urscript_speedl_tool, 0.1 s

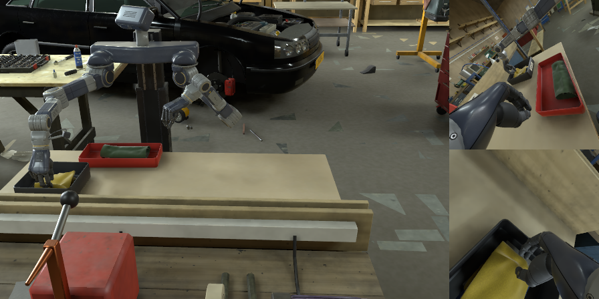R -703 855 1534, 0 96 29, 2 29 -96, 23, tips 15 28 124, 24 66 125, 6 65 126, -10 41 66, -21 40 59. L -256 738 1833, -19 98 -8, 90 21 39, 0, tips 16 -44 124, 24 -53 125, 6 -51 125, -10 -41 60, -22 -40 55. Base. Camera 1744, 0 43 90, 100 1 0

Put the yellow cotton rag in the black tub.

speedl(in_tool([0.000, -0.012, -0.039, 0.00, 0.00, 0.00]), a=5) # right
rq_move(194) # right
set_thumb([0.000, 0.000, 0.000]) # right
set_index([0.000, 0.000, 0.000]) # right
set_middle([0.000, 0.000, 0.000]) # right
set_ring([0.000, 0.000, 0.000]) # right
set_little([0.000, 0.000, 0.000]) # right
speedl(in_tool([0.000, 0.000, 0.000, 0.00, 0.00, 0.00]), a=5) # left
rq_move(255) # left
set_thumb([0.000, 0.000, 0.000]) # left
set_index([0.000, 0.000, 0.000]) # left
set_middle([0.000, 0.000, 0.000]) # left
set_ring([0.000, 0.000, 0.000]) # left
set_little([0.000, 0.000, 0.000]) # left
set_base([0.000, 0.000, 0.00])
